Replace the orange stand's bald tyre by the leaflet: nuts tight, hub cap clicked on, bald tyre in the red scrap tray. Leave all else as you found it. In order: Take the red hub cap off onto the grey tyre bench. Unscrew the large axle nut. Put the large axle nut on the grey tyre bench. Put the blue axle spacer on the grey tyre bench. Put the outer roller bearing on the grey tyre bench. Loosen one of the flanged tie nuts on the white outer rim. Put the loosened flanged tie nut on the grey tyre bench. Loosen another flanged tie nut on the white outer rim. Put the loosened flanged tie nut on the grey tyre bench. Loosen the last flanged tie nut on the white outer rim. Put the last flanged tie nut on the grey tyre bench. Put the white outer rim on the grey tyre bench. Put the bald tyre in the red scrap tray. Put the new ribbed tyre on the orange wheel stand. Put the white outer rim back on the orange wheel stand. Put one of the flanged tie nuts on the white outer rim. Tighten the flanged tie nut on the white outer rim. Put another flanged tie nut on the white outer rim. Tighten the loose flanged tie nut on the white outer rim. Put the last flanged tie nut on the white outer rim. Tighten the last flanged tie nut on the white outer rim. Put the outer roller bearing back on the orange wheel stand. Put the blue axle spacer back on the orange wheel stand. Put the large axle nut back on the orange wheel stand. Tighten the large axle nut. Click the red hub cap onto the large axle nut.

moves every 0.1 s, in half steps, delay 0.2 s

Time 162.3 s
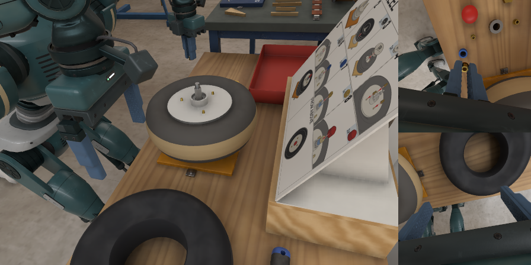C540 R463569326500600500469500405110e390523310 L484598457501600499568499427010e462529526

L499600511500520500500e517560507
L499588502500516500500e518548496
L501574498500514500500
L501556498
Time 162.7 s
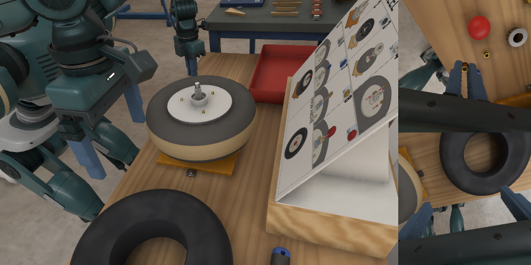C540 R463569326500600500469500405110e390523310 L483619463500600500556500417010e463544533

L500538500499504497500
L500520500
hold
hold
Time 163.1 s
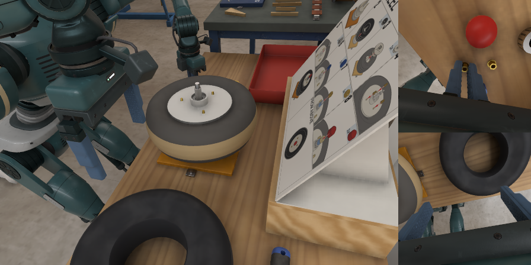C540 R463569326500600500469500405110e390523310 L483630463501600500551499414010e465550532

L500506500499500502500
hold
hold
L500506500500500500510
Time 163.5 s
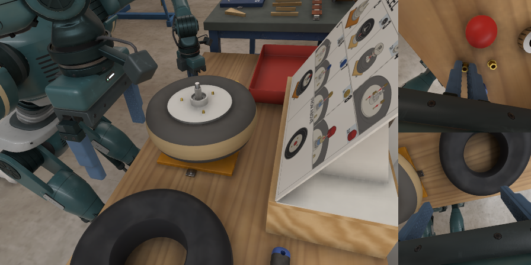C540 R463569326500600500469500405110e390523310 L483630463501600500551500414010e465550532

L500506500500500500507
L500504500
hold
L500492500
